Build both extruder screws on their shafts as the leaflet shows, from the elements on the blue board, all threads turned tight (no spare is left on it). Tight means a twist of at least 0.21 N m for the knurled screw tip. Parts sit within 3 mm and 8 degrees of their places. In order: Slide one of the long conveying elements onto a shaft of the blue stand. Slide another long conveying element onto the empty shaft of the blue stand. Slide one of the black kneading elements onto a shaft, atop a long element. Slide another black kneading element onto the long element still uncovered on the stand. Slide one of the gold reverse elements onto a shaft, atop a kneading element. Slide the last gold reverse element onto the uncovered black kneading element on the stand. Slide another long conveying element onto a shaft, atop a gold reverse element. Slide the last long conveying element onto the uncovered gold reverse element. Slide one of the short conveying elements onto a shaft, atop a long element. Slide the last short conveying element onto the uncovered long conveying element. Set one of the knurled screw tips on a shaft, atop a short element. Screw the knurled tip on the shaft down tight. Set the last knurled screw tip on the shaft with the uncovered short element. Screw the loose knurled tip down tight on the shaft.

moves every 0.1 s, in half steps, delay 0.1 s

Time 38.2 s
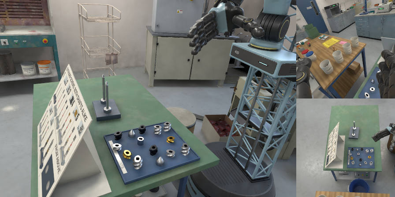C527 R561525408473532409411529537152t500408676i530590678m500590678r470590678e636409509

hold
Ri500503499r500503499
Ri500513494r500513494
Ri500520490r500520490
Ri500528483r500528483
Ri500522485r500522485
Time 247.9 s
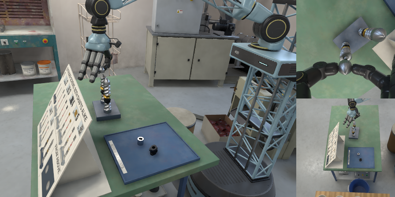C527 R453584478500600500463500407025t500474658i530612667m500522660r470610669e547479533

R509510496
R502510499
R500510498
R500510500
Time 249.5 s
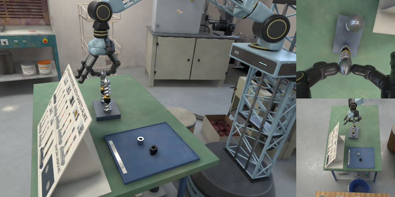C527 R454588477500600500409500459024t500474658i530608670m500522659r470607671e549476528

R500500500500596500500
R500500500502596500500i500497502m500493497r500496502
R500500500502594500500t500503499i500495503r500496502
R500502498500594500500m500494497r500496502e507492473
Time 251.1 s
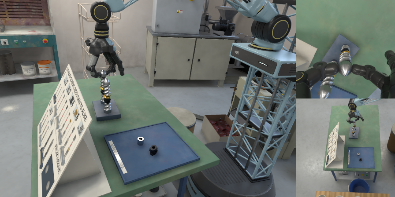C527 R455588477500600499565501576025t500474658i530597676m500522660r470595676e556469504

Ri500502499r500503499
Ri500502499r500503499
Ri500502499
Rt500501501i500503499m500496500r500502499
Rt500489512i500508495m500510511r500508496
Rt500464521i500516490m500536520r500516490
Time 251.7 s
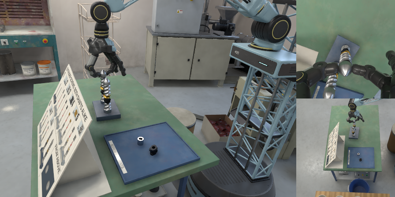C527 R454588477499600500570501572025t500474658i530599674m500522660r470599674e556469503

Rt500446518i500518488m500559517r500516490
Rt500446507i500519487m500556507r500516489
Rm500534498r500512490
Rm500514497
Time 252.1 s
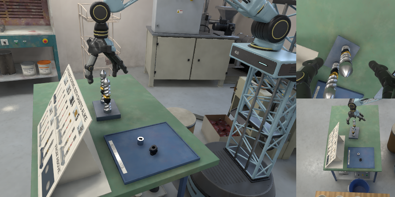C527 R454588477499600500569501572127t500426680i530618662m500576681r470617664e556469503

Rt500493498
Rt500495498
R502498500500496500500t500501499m500497500
R500494500500492500500t500506500m500493500
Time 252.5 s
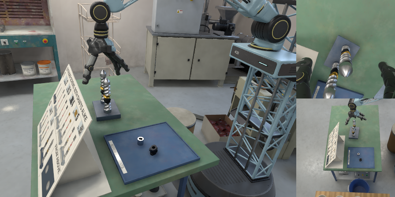C527 R454588477499600500569501572152t500408676i530624657m500590678r470624657e556469503

R500488500500488500500t500509500m500491500
R500486500500486500500t500510499m500490499
R500490500500484500500t500510499m500490499
R500494500500484500500t500508499m500490499
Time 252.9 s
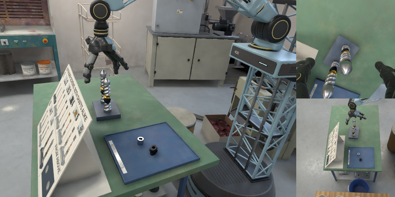C527 R454586477499600500564501577139t500417677i530624657m500580679r470624657e556468504

R500498500500486500500t500507500m500490500
R500500500500486500500t500506500m500489500
R502500500500486500500t500507500m500489500
R500500500500486500500t500507500m500488500
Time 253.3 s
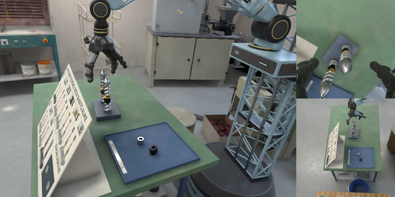C527 R454586477499600500555500584118t500426676i530624657m500567678r470624657e556468504

R500500500500486500500t500508499m500489500
R500500500500486500500t500508499m500488500
R500500500500486500500t500509500m500488500
R500498500500484500500t500509500m500488500
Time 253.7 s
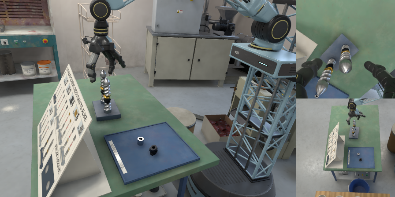C527 R454586477500600500546500589095t500435676i530624657m500553678r470624657e556468505

R500500500500484500500t500510500m500489500
R500500500500486500500t500510500m500489500
R500500500500486500500t500509500m500488500
R500498500500486500500t500510500m500490500
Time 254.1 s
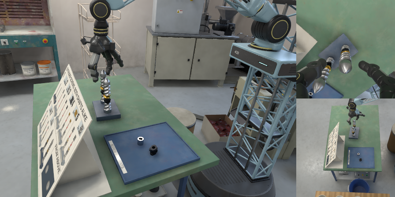C527 R454586477500600500536500593071t500445676i530624657m500539678r470624657e555468506

R502500500500486500500t500510500m500495500
R502500500500486500500t500512500m500497500
R500500500500486500500t500512500
R500498500500486500500t500512500
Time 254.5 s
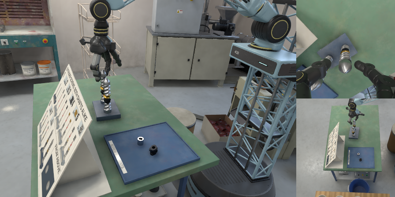C527 R454586477500600500527500596052t500456676i530624657m500531678r470624657e555468507

R500500500498484500500t500501500m500496500r500500501e495502513
R500500500498484500500t500505498i500496503m500488497r500497503
R500500502500486500500t500502500i500501500m500500501r500500501
R500500500500486500500t500505500m500503501
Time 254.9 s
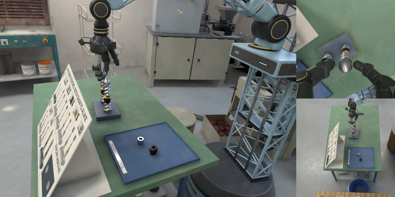C527 R454586477500600500516500599039t500464676i530623658m500526677r470624657e555469509

R500500498500486500500
R500500500500486500500
R500500500500486500500
R500498500500486500500
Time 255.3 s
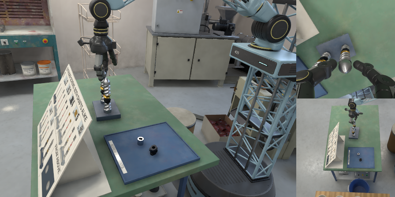C527 R454586477500600500506500600037t500468676i530624657m500528678r470624657e554469509

R501498502500486500500
R500500502500484500500
R500500500500482500500
R500500500500478500500
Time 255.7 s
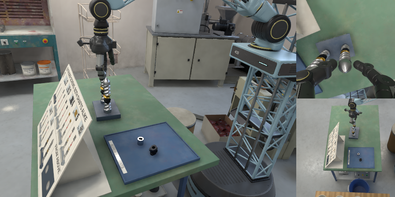C527 R454586478500600500495500600037t500468676i530624657m500528678r470624657e554469510

R502500500500462500500
R502500500498434500500
R500500500498414500500e492506535
R500500500498406500500
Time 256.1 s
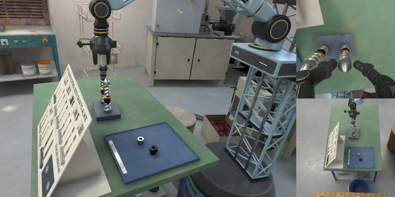C527 R454586477500600500467500595037t500468676i530624657m500528678r470624657e554469513

R500500500500404500500
R500500500500404500500
R500500498500404500500e492512533
R500500502498406500500
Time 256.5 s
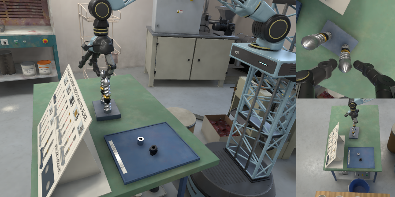C527 R454586477500600500415500553037t500468676i530624657m500528678r470624657e552471519

R500500500498406500500
R500500500498406500500
R502500499500404500500
R502500500500404500500t500503500m500496500
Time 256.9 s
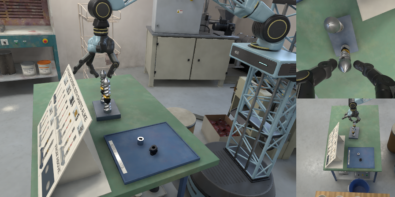C527 R454586477500600500401500489037t500468676i530624657m500528678r470624657e550473525

R500498500500406500500t500504500m500495500e492516531
R500500500498406500500t500504500m500494500
R500500502498406500500t500504500
R500500500500410500500t500504500
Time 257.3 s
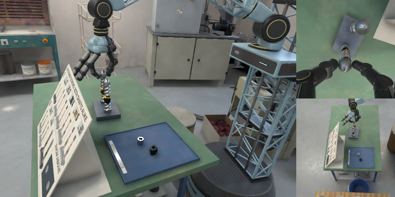C527 R454585477500600500430500429029t500472676i530624657m500524678r470624657e549476531

R500500498500442500500t500501500m500496499
R500500500t500505498i500496504m500488496r500496504
R500500500500498500500t500510496i500493506m500481493r500493506
Ri500493506m500483494r500493506
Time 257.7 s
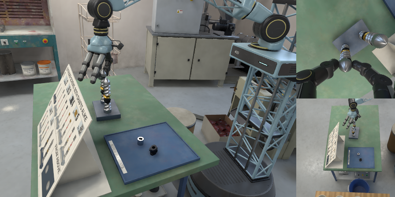C527 R454586477500600500466500406026t500473676i530624657m500523678r470624658e548478534

Rt500505499i500492506m500490497r500492506
R502500500500520500500t500504499i500492506m500493498r500492506
R502500500500554500500i500492506r500492506
R500500500500582500500i500492505m500491497r500492505e504490483
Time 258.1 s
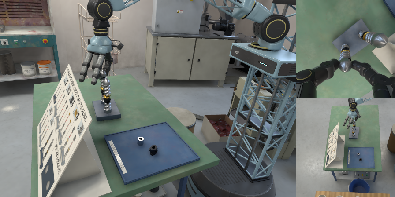C527 R454586477500600500462500408025t500474675i530615665m500522678r470614665e548478534

R500498502500592500500t500506498i500492505m500490496r500492505
R500498502500594500500t500507498i500492505m500488496
R500498502502594499500t500508497i500492505m500487495r500494504
R500498500502596499500t500509497i500493503m500485494r500495503
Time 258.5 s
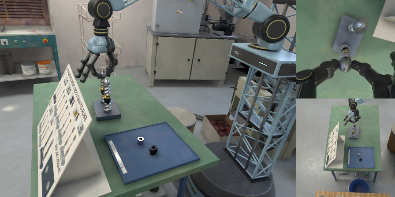C527 R454586477499600499416499446024t500474675i530605671m500521678r470605671e549475529

R500498500500596500500t500510497i500496502m500483494e508486477
R502498500500596502500i500497501m500483494r500499500
R501498502500596500500t500512496i500496502m500481493r500499500
R500498500502596500500m500482493r500499500
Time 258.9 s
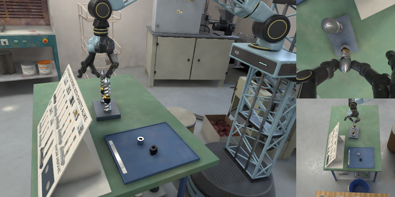C527 R454586477500600500401500511023t500474675i530599675m500521677r470600674e551472524

R500498500502596500500i500497501r500497501e507490473
R500498500500596500500m500483494r500497501
R500498500500596500500r500496501
R500498500502596500500t500511496m500484494r500497501
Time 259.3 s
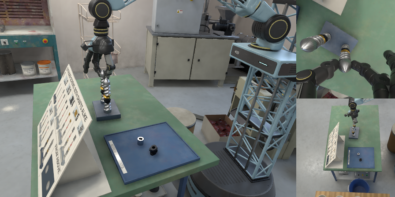C527 R454586478500600500430500572023t500474675i530594676m500521677r470598675e552470518

R500498500502598500500t500511497
R498498500500598500500
R498498500500596500500t500510497m500485495e507496473
R498498500502596500500
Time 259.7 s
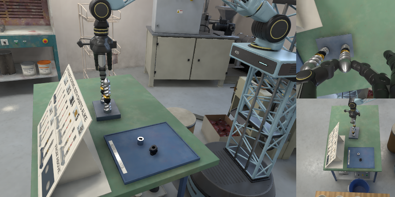C527 R454586478500600500492500600023t500474675i530594676m500521678r470595676e554469511

R498498501502592500500t500509497m500486495
R498498500502580500500t500508497
R498498501500564500500t500506498m500490497
R498498501500542500500t500502499m500497499
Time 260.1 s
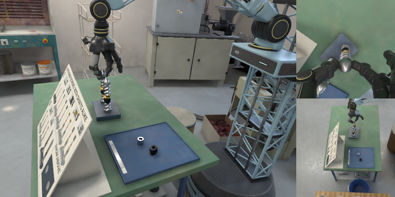C527 R455586477500600500553500585023t500475675i530594676m500521678r470595676e556468505

Rt500499500m500501500
R498500501500486500500
R500500500500458500500t500499500
R500500500500432502500t500498500m500500499e493500527
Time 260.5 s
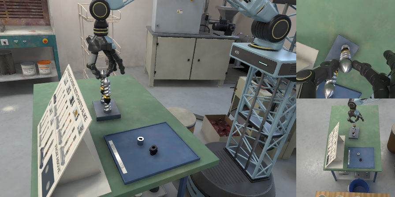C527 R454586477500600500565500576027t500474675i530594676m500524679r470595676e556468503

R500500498500414502500t500496500m500503499
R500500502500404500500t500494500i500511494m500506499r500511494
R500500500500402500500i500517491m500505500r500520489
R500500500498404500500t500498500i500517491r500520488
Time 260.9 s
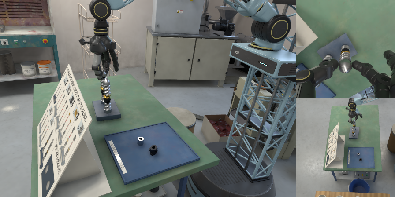C527 R454586478500600500515500599033t500470675i530596675m500526678r470596675e555469509

R502498500498404500500i500516490r500515490e491506537
R502500500498404500500t500501500i500514489r500512491
R500502500500404500500i500511491
R500500498500406500500r500506495
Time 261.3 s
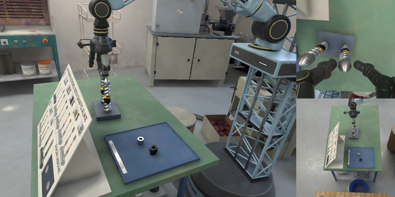C527 R454585478499600500449500586038t500468675i530617663m500529678r470619662e553470515

R502500500498406500500
R502500500498404500500e489512536
R500500502498404500500i500501499
R500500500500404500500
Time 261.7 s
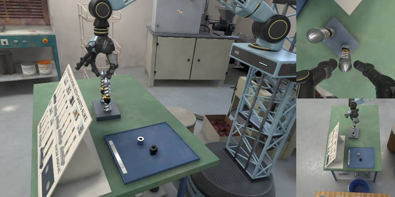C527 R454586478499600500406500534037t500469675i530624658m500529678r470624657e551471521

R500500498500404500500
R502500500500404500500
R500500500500406500500t500503500m500497500e490518533
R500500500500406500500t500504500m500496500
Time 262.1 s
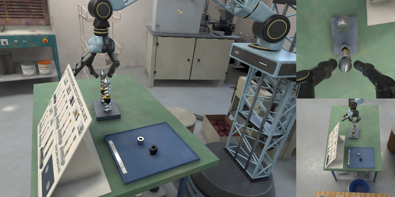C527 R454586477499600500406499467037t500469675i530625657m500529678r470624657e550474527

R500500500498406500500m500496500
R500500500499406498500t500504500m500496500
R500500500500418500500t500504500m500496500
R498498500500452500500
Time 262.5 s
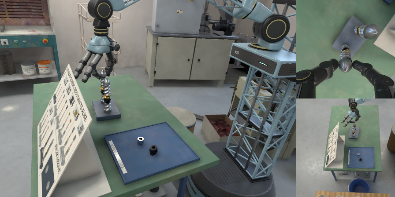C527 R454586477500600500446500416029t500472675i530625657m500525678r470624657e548477533

R500500500500484500500t500503499i500498502m500494498r500498501
R500500500t500509497i500493506m500484494r500494505
Rt500515494i500493506m500475489r500493506
Ri500492506m500476490r500492506
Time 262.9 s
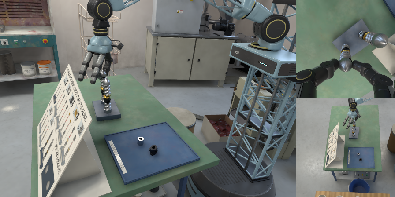C527 R454586477500600500466500406026t500474675i530623659m500523677r470622659e548478534

R502498500500526500500t500516494i500492506m500475490r500492506
R502498500500562500500i500492506r500492506
R502498500500586500500t500515495i500492505r500492505e507484481
R502498500500594500500i500492505r500492505
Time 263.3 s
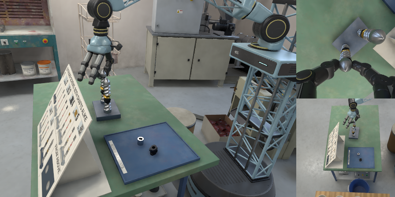C527 R454586478500600500449500414024t500475675i530613666m500522677r470613666e548477532

R502498500502594500500i500492505r500492505
R500498498502594500500i500492505r500492505e506486475
R500498498500596500500i500492505r500492504
R500498500500598500500i500494503m500476491r500492504
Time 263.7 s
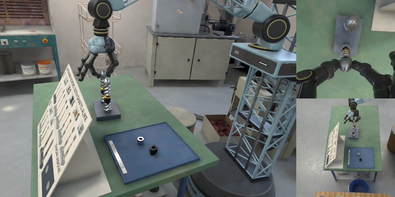C527 R454586478500600500407500464024t500475675i530603672m500522677r470603672e550474527

R500498498500596500500
R500498498500596500500
R500498498500596500500i500498501m500477491r500498501e507490473
R499498498502596500500
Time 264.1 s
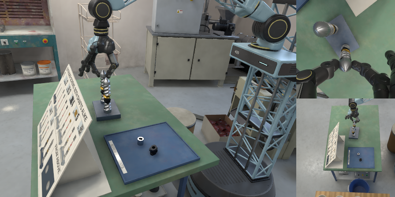C527 R454586478500600500405500531024t500475675i530597675m500521677r470596676e551471522

R499498498502596500500t500514495i500498501m500479492
R499498498500598500500
R496498499500598500500
R496498499500596500500i500499500m500479492e507496473
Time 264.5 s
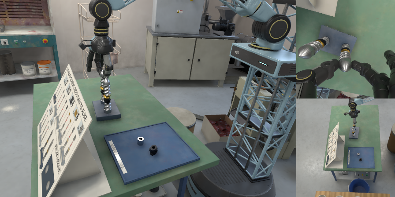C527 R455586478500600500446500584024t500475675i530596676m500522677r470595676e553469515

R496498499502596500500m500480492
R496498501502596500500
R496498501501596502500
R496498501501592502500e506496475
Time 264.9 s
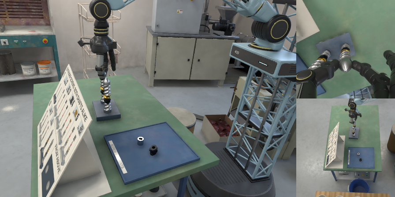C527 R455586477501600500512500599024t500475675i530594676m500522677r470595676e555469509

R496498501500578500500
R495498503500558500500t500508498m500487496
R495498503502536500500t500501500m500498500
R495498503501512502500t500499500m500501500
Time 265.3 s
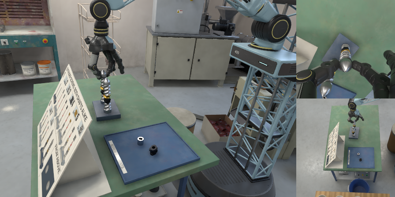C527 R455586477500600499562500578024t500475675i530595676m500522678r470595676e556468504

R495500503500482502500
R497500503500454500500t500499499
R500500502500426500500t500499500m500500499
R502500500500410500500t500496500m500503500
